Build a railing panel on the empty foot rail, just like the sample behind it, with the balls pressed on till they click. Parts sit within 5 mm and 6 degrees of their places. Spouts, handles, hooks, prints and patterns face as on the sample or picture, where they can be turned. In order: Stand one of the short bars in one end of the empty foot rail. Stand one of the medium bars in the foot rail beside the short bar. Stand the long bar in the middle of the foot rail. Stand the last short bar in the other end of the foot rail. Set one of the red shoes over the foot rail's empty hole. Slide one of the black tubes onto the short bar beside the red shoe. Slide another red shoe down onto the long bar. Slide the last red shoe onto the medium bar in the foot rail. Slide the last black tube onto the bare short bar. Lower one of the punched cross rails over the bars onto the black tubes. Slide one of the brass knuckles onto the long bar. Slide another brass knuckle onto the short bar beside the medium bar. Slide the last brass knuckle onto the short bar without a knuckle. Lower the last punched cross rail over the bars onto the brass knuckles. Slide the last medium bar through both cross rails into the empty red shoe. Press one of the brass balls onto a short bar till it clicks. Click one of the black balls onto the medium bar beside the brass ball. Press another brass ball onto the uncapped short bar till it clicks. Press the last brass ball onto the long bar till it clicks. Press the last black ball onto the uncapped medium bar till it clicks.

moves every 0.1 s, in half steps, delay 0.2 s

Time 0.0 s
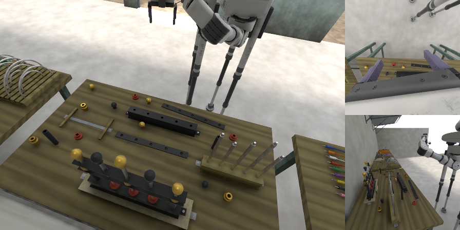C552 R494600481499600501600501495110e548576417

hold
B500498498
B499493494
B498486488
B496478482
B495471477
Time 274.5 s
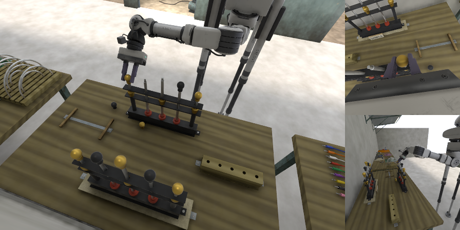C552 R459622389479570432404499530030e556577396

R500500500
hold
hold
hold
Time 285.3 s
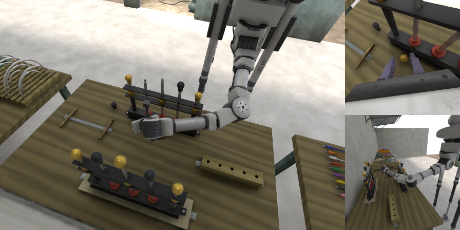C552 R474665368472570566592500539040e574633361

hold
hold
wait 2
Re503486493
Re507464485
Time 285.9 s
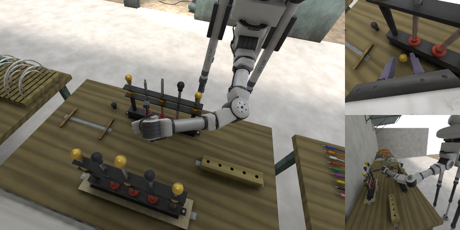C552 R474665368473570566592500538040e574633362

Re508450483
Re506444484
R502500499e505444487
Re503454491
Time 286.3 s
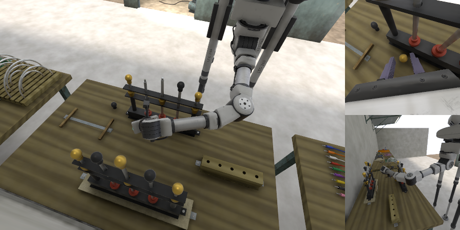C552 R474665368473570566592500538040e575624358

hold
hold
hold
R499508503
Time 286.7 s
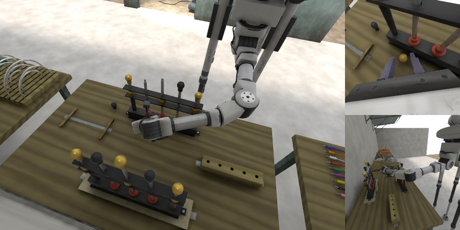C552 R474665368472570566592500538040e576618357

R496518508
R492532517
R489546522497500499500
R489554522
R491552518
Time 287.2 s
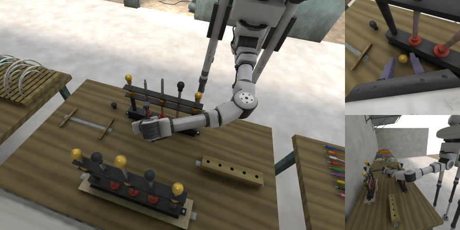C552 R472671371473570566592500538040e575621358

R495542511498500501500
R498526504
R499512503
hold
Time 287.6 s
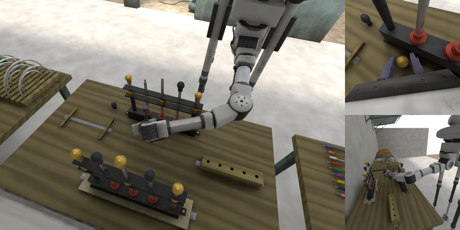C552 R471680374472571565592501538040e574626359

hold
R500500500500500500460
hold
hold
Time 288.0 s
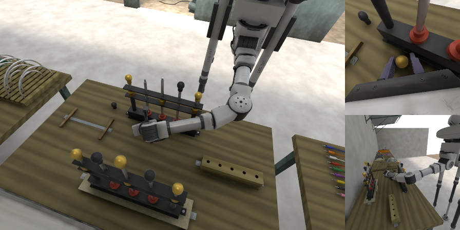C552 R471681374472571565592501538038e574626359

hold
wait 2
R499486498
R499470496500496500500
R499450491500486500500
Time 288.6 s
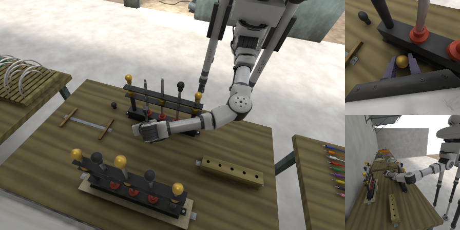C552 R471680374472571565592501538029e574626359

R499434484500476500500e538460484
R499424474500468500500
R502420467500462500500
R503422466501460502500
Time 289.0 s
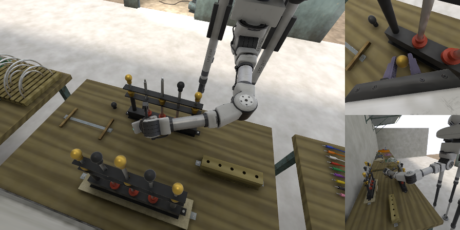C552 R471667371463571559585501552029e580618356

R507426468500460500500
R510432472500462500500
R509434474500462500500
R510438476500460500500
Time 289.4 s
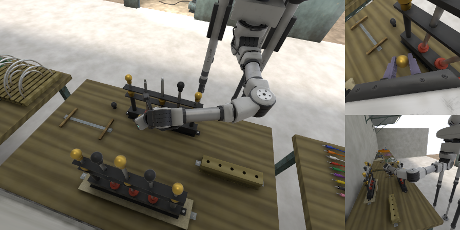C552 R472654365449571548570501572029e591608354

R512440479500460500500
R515446480500460500500
R515448480501460502500
R515452480500460500500
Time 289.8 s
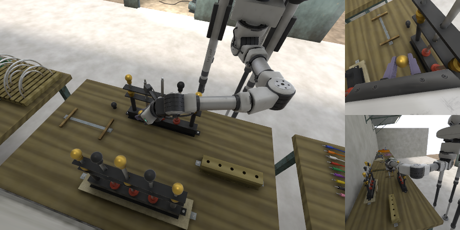C552 R475640360437571530543501590029e601596355

R516454481500460500500e529410521
R518456483500460500500e524404527
R518458483498462501500e524420527
R519460485500462500500e521442524
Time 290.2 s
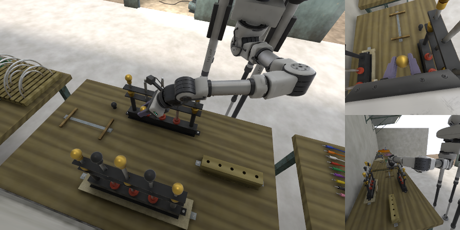C552 R478631356431571513519501598029e608578359

R519462485500460500500e519456521
R519464482500458500500e517466518
R520464484500460500500e513478513
R520466484500460500500e512492507
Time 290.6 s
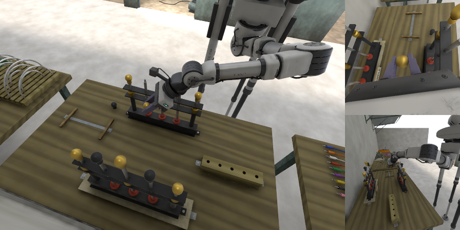C552 R481623353430571493491501600029e612568363

R520466484500460500500e508502502
R520466484500460500500e502510496
R520466484500460500500e499518491
R523468484498460501500e495522489
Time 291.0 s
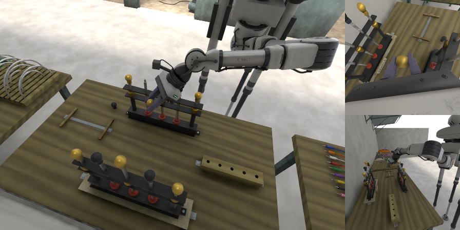C552 R486615350436571471460501592029e614568364

R523468484498460501500e488526486
R524468486500460500500e481526486
R524468486500460500500e477512491
R525470487500460500500e474506494
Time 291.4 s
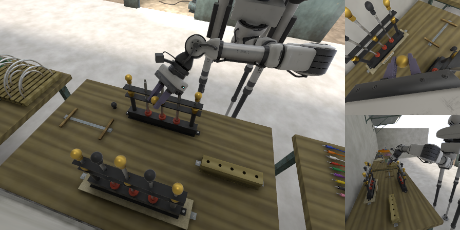C552 R491609347445571456438501579029e612573361

R525468487498460501500e472496498
R526470489500460500500e470492499
R525470490499460498500e468498495
R523474491499462498500e467494498
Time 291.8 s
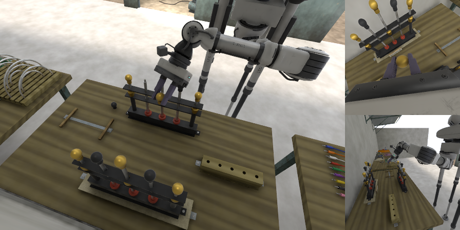C552 R497602344462571441416500554029e607573360

R520482494500466500500
R512492497500476500500
R506500498500484500500
hold
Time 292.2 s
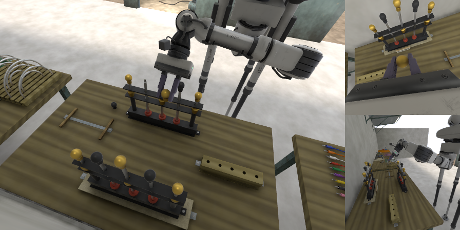C552 R501598342476571434406500534029e601571361

hold
R500500500
hold
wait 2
R498500501
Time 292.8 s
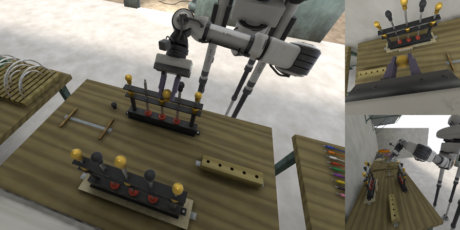C552 R501599342479571433405501530029e600570361

hold
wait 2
B499500500
B491500500
B476499500
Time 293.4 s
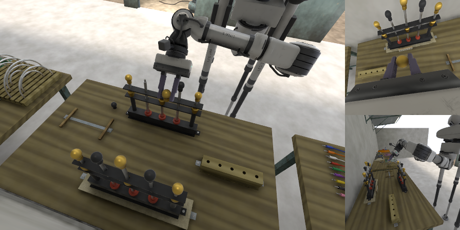C552 R501599342479571433405501530029e600571361

B460499500
B449499500
R502496506 B444500500
B445499500
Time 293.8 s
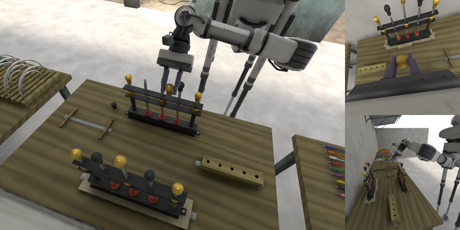C552 R505599356479571433405501530029e604571374

B453499500
B466499500
B483500500
hold
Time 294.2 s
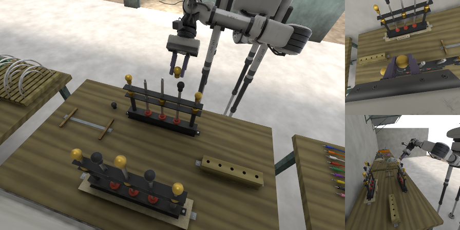C552 R511598377479571433405501530029e610571394

hold
hold
hold
hold
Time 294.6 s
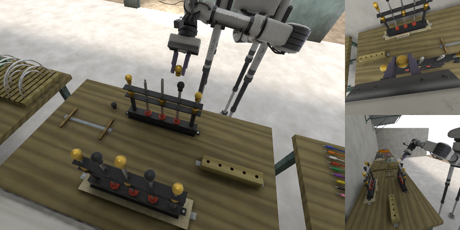C552 R511599376479571433405501530029e610571394

hold
R491500501
R481502504
R460504506498500501500
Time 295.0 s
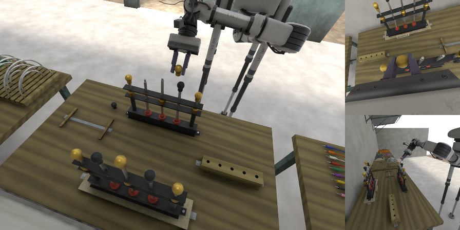C552 R511599376479571433405501530029e610571394

R446506506
R441508506497500502500
R450512508
R467514505
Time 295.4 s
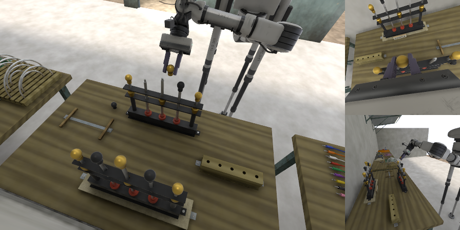C552 R501601377479570432405500530029e600570395

R485516503
R497512499
R500504500
hold
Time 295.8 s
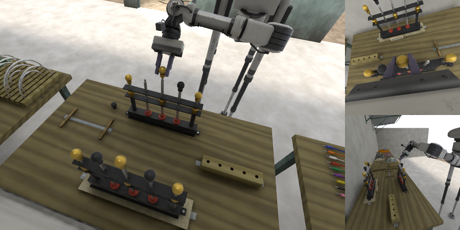C552 R496604378479570432405500530029e596572395

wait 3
R500498500
hold
hold
R500498500
hold
hold
R500504500
R500508500
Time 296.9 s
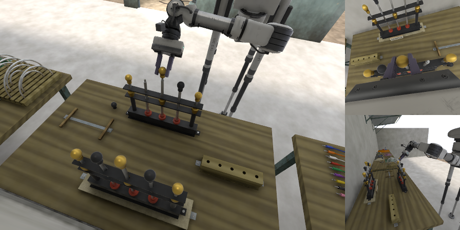C552 R496603378478570432405500530029e596571395

R500510500
R501508502
hold
hold
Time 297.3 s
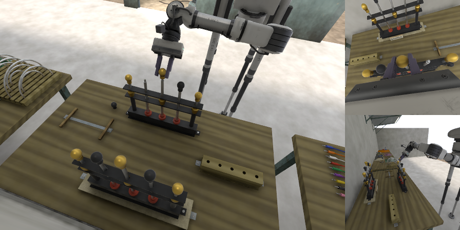C552 R496605378478570432405500530029e596572394

hold
R500504500
R499510498
R499516498
R499518498
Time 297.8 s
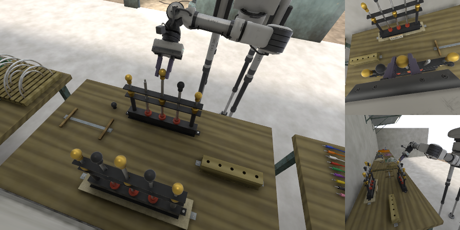C552 R496606378478570432405500530029e596573394

R502516499
R501520497
hold
R501520497
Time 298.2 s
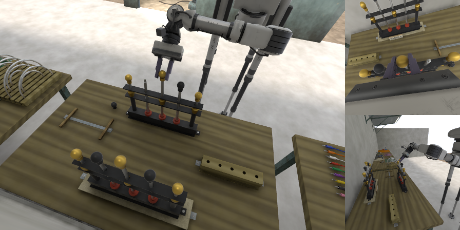C552 R496608378478569431405499530029e596574394

hold
hold
R499514496
R499510496
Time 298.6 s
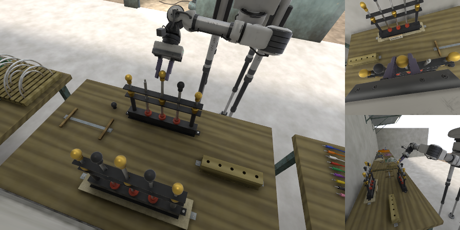C552 R496608378478569431405499530029e596574394

R501506497
R501504497502498499521
R501502497
hold
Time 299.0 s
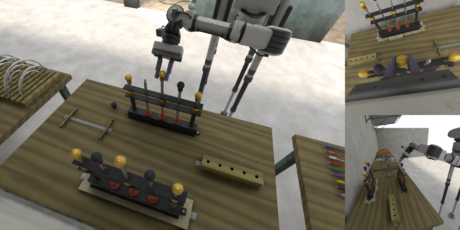C552 R496608377478570431404499529029e596574394

hold
hold
hold
hold
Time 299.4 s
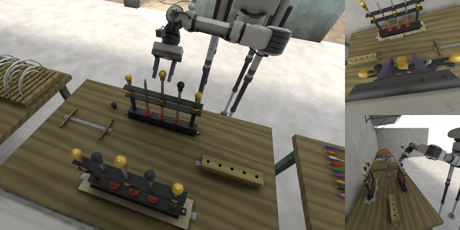C552 R496608377479570432404499529050e596574394

hold
hold
hold
R502490506
R505478514
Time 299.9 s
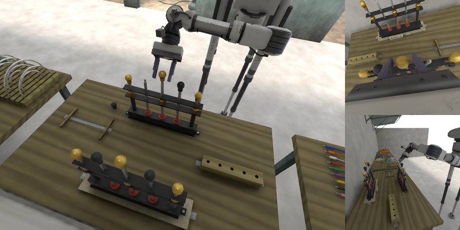C552 R496608377479570432404499529050e596574394

R507464524
R508458533
R506474540
R496500544500498500500
